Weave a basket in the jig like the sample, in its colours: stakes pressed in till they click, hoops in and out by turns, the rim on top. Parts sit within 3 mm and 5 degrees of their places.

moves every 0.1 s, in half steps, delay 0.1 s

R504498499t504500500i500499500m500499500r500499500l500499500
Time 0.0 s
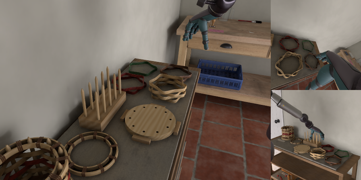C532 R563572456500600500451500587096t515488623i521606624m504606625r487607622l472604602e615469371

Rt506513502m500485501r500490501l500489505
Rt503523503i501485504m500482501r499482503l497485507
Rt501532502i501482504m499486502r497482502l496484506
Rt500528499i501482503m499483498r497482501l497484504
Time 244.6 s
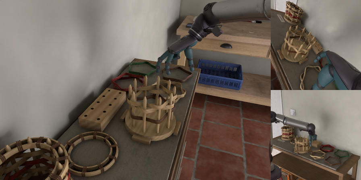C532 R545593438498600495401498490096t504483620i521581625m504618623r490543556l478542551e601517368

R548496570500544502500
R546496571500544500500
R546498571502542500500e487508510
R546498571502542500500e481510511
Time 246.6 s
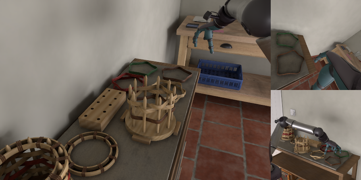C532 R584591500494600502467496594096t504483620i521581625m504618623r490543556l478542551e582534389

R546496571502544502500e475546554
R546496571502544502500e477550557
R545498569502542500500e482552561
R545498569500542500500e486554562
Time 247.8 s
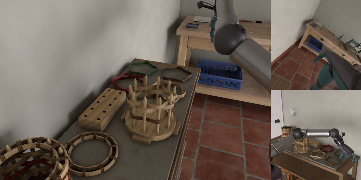C532 R606590535496600506540495592096t504483620i521581625m504618623r490543556l478542551e581558421

hold
hold
hold
hold
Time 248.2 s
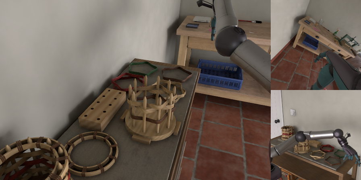C532 R610590541497600507550495586096t504483620i521581625m504618623r490543556l478542551e585561427

R502498498
Re498506502
hold
hold
R502498498
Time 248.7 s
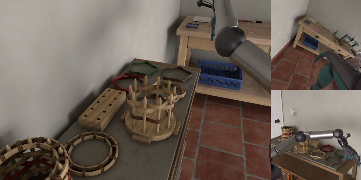C532 R610590541498600508550495586096t504483620i521581625m504618623r490543556l478542551e585562427

R502502498
R502506498
R502508498
R502508498
R502508498
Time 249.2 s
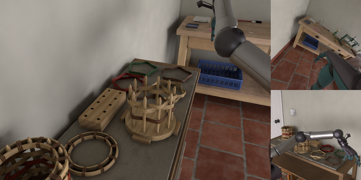C532 R610591541497600508550495586096t504483620i521581625m504618623r490543556l478542551e584562427

R502508498
R502508498
R502510498
R502510498
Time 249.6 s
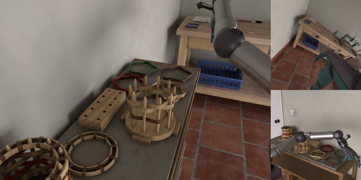C532 R610593541497600508550495586096t504483620i521581625m504618623r490543556l478542551e584563427

R501510496
R500510498
R500510498
R500510498
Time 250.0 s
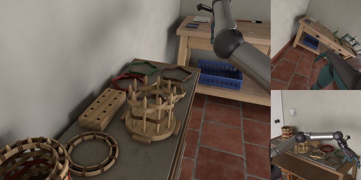C532 R610595541497600508550495586096t504483620i521581625m504618623r490543556l478542551e583563426

R502510498
R502512498
R502512498
R502512498
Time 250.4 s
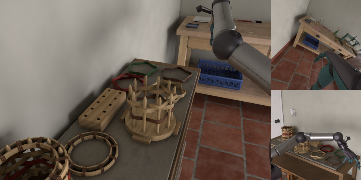C532 R610597541497600508550495586096t504483620i521581625m504618623r490543556l478542551e583564426

R502510498
hold
hold
hold
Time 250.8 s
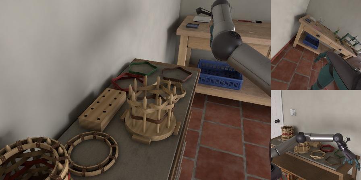C532 R610599541497600508550495586096t504483620i521581625m504618623r490543556l478542551e582565426

hold
hold
hold
R501496496
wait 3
Rt500502501i500504500m500497501r500497503
Ri500511500m500484503r500499507
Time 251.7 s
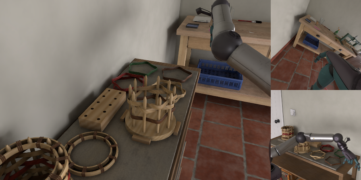C532 R610599541497600508550495586096t504483620i521582625m504618623r490542557l478542551e582565426

Ri500515499m500482504r500499508
Ri500513499m500482503r499500508
Ri500509499m500482501r498501509
Ri500506500m500482500r498501509
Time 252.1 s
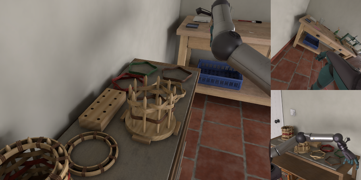C532 R610599541497600508550495586096t504485621i521597625m504597627r489541566l478542551e582565426

Ri500505500m500485499r499502509
Ri500506499m500490498r500503509
Ri500507498r500504509
Ri500507498r500505509
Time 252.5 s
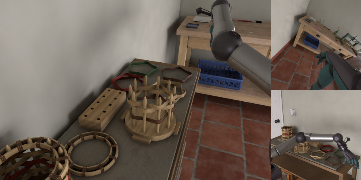C532 R610599541497600508550495586092t504485621i521605624m504579626r488543578l478542551e582565426

Ri500506498r500506509
Ri500504498r500507509
Rr500507508
Rr500508508
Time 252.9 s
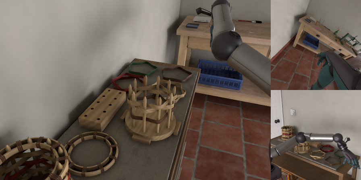C532 R610599541497600508550495586094t504485621i521610622m504578625r488552591l478542551e582565426

R496496488500496500500r500509508
R489492475500486500500r500510507e485488478
R478486456500474500500r500511506e476472457
R468480440500464498500r500511506e474454441
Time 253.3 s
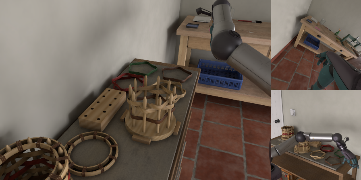C532 R608598538497600507544495590093t504485621i521609623m504578625r488564601l478542551e580563423

R461476431500458498500r500512505e476442428
R458474425500454498500r500511504e484436425
R458474425498452498500r500509504e492436426
R458476425498452498500r500506503
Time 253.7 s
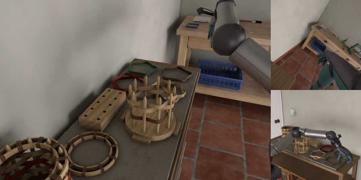C532 R602595527497600506523495597093t504485621i521609623m504578625r488577607l478542551e577555413

R458476425498452498500r500504503
R458476425500452498500r500504503
R458474425500454498500r500504503e518442435
R458476425500454498500r500504503e520448439
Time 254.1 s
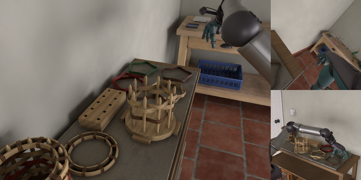C532 R594591515496600505494495600093t504485621i521609623m504578625r488584611l478542551e578543401

R458476425497454496500r500504503
R458476425497452496500r499504503
R458476425498452498500r499505502
R458476425498452498500r500505502e536456449
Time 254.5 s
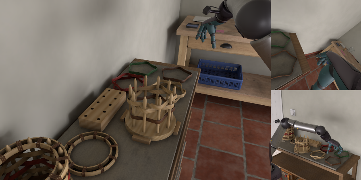C532 R586587502497600503467496594093t504485621i521609623m504578625r487589615l478542551e582534390

R458474427500452498500r500505502e534460453
R458476427498452498500r500505502e534464455
R458476427498454498500r500505501e537466459
R458480425498454498500r500505501e537468461
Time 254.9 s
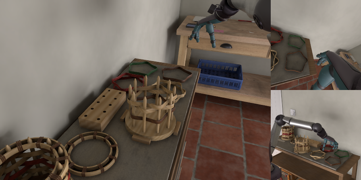C532 R579583489498600502441497581093t504485621i521609623m504578625r487596617l478542551e588527382

R458480425498454498500r500505501e535472463
R456482425500452498500r500505501e536474467
R458484427498452498500r500505501e535478471
R458486427498452498500r500505500e533480475
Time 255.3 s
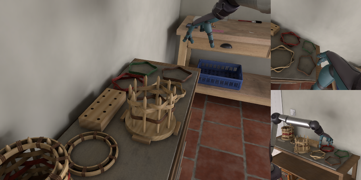C532 R571580476499600501421499562093t504485621i521609623m504578625r487603619l478542551e594522375

R458488427498454498500r499506500e531482478
R458490425498454498500r499506500e530484480
R458492425498454498500r500505500e526486484
R458494427496452501500r500505499e522488487
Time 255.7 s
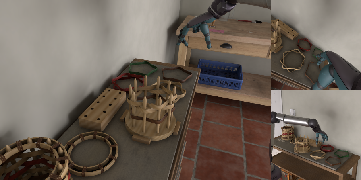C532 R563578464500600500407500537093t504485621i521609623m504578625r486611619l478542551e600518370

R458496427496452501500r500506499e519490491
R458498427496452501500e515492492
R458498427498454498500e513494492
R458500425498454498500e507498493
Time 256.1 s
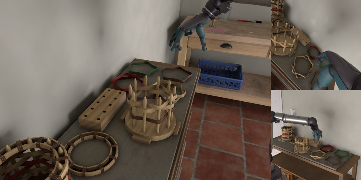C532 R555577451501600498400501510093t504485621i521609623m504578625r486618618l478542551e603517368

R458500425498454498500e503500494
R458502427498452500500
R458502427498452500500
R458502427496452499500
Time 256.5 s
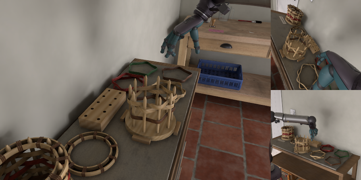C532 R547578437503600498402502478093t504485621i521609623m504578625r486618618l478542551e604516367

R458500425496454499500
R458500427496454499500e481508496
R458502427498454500500e479510495
R458502427498452500500e475512495
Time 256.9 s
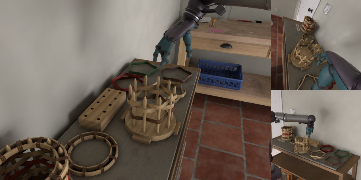C532 R540578426504600497411502455094t504485621i521609623m504578625r486618618l478542551e603517367

R466502438498462500500
R481500462498476500500
hold
hold
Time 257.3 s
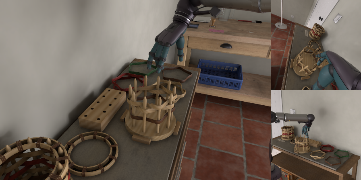C532 R534578416505600497422502438094t504485621i521609623m504578625r486618618l478542551e600518366

hold
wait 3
R503500504
hold
hold
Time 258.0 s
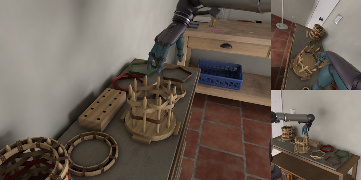C532 R534578416505600497422502437094t504485621i521609623m504578625r486618618l478542551e600518366

hold
Rt500501500i501508496
Rt500497499
hold
hold
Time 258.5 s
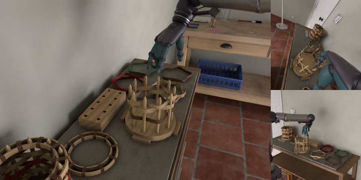C532 R534579417505600497422502437095t504485621i522613621m504578625r486618618l478542551e600518366

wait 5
R499498496500490500500
R497500490500480498500
R492502485500468498500
R487502480500460498500
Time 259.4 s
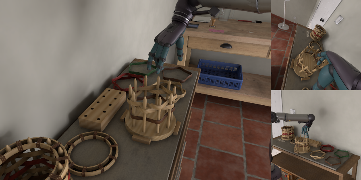C532 R534578416505600497425502434096t504482620i522614621m504578625r486618618l478542551e599519367

R487502478498456500500
R487502476498454500500
R487502478498454500500e463522513
R485502476500452498500e470520516
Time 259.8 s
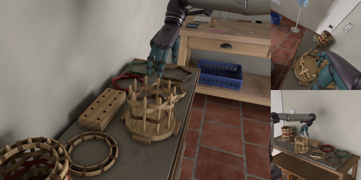C532 R531579412507600498444502417096t504482620i522614621m504578625r486618618l478542551e594521369

R485504476500452498500e475516522
R487502476498452498500e484512528
R487502478498454500500e488510532
R487502478498454500500e490510534
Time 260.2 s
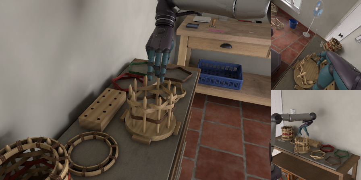C532 R528580408508600500470502405096t504482620i522614621m504578625r486618618l478542551e590524373

R487504478500454500500e488512532
R489506479500454498500e486514530
R489512481500460498500
R492524483498468500500
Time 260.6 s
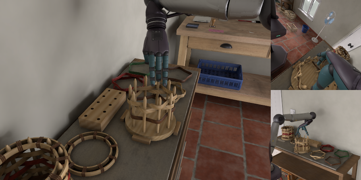C532 R525581404508600502500502400096t504482620i522614621m504578625r486618618l478542551e587527379

R494544489498480500500
R499560492
R502558498
R502546500
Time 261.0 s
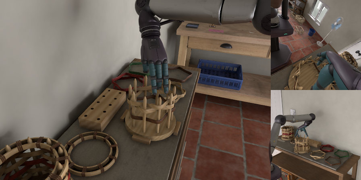C532 R524587402508600502512501401096t504482620i522614621m504578625r486618618l478542551e585528379

hold
R504510501
hold
hold
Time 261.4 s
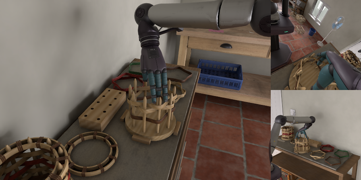C532 R524593402508600502512501401096t504482620i522614621m504578625r486618618l478542551e585529379

R502498500
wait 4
R500500502
R498504502502498500500
R498506502
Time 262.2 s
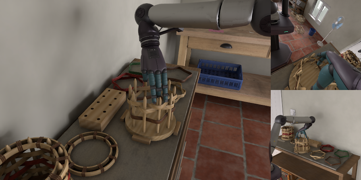C532 R524593402508600502512501401096t504482620i522614621m504578625r486618618l478542551e585529379

R500508500
R502508500
R502510500
R502510502i501507496
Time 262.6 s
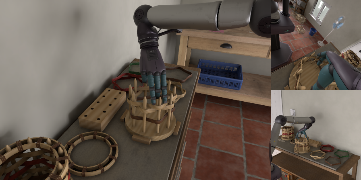C532 R524594402508600503513502401096t504482620i522615620m504578625r486618618l478542551e584529379

R502512502i501507496r500501499
R502514502i501507496
R502516500i500507496r499499501
R502518500i499506496r499496502
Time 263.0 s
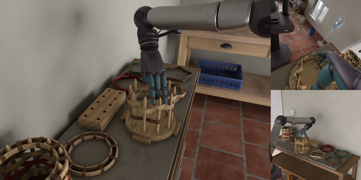C532 R524595402508600502513501401096t504482620i523620618m504578625r487620616l478542551e584530379

R502518498504500499500i499498501r498493504
R502518500i499494504r498490505
R502520500i500494504r498489506
R502522500i500492504r498488506
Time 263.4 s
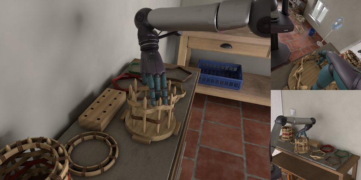C532 R524597402507600500513499401096t504482619i522621617m504578625r486620616l478542551e583530380

R502522502i500490505r498488506
R502526502t503500501i499488506r498487506
R503530504t506500501i499493504r499488505
R500500502500500500500t509501501i498497502
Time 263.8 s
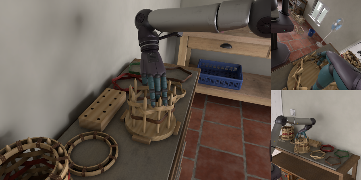C532 R524597401506600498513498401096t506481619i523616620m504578625r486617618l478542551e583530380

Rt509502501i497500500r500490504
Rt500501500i497504498r501493502
Rt493500500i497505497r502497500
Ri501500500r501505497
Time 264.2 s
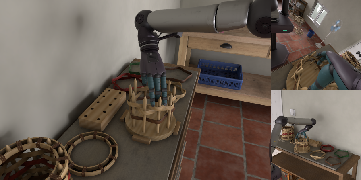C532 R523597401506600496514495401096t513483620i521617619m504578625r486614619l478542551e584530381

Rt496499499i503499500r501508496
Ri505500500r501510496
R502496500i505503498r500506498
R502490500502500500500i503507496r500498501
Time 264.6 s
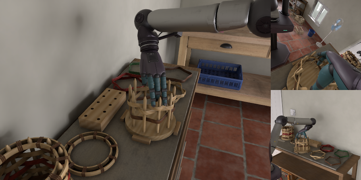C532 R523597401506600498513497401096t506482619i525617619m504578625r487624615l478542551e584530381

R504482499510500497500i499507496r499494503
R504476501519502493500i497501499
R504480501519502493500i497496502r500497501
Ri498496502
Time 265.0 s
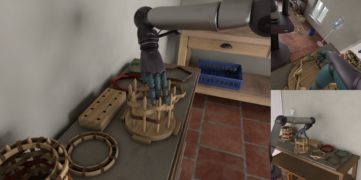C532 R524595402508600503513502401096t506481619i525622617m504578625r486620617l478542551e584529379

Ri499498501
R504498501502500500500
hold
hold
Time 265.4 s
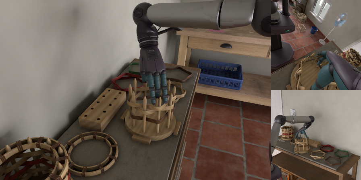C532 R524593402510599508512507401096t506481619i523618619m504578625r487618617l478542551e585529378

hold
Ri499497502
hold
hold
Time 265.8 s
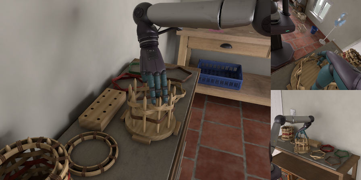C532 R524593402510599509512507401096t506481619i522616620m504578625r487618617l478542551e585529378

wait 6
R500500500
R498504500496498503500
R498506500
R500506502
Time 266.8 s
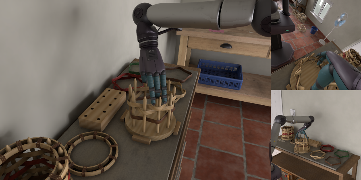C532 R523594402509599508513506401096t506481619i522614620m504578625r487618617l478542551e585529378

R502506502
R502506502
R502506502
R502506502
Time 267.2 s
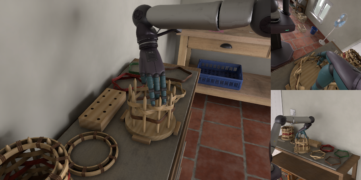C532 R523595402509599507513506401096t506481619i522615620m504578625r487618617l478542551e584529378

R502508502i501499500
R502510502
R502510502i500497501r499500501
R502512502i499496502
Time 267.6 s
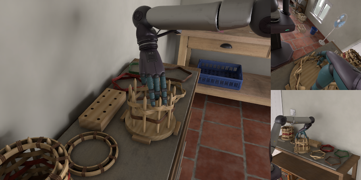C532 R523596402509599506513505401096t506481619i523616619m504578625r487619617l478542551e584529379

R502514502i498493504
R502516502r499498502
R502516502i498493503r499496502
R500518502i497492504r500495502
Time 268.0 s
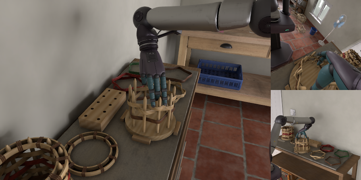C532 R524596402508600505513503401096t506481619i523617619m504578625r486620618l478542551e584530379

R500520500r500496501
R500518502i496493503
Ri496492504r501496501
R500514502508500499500r502495501
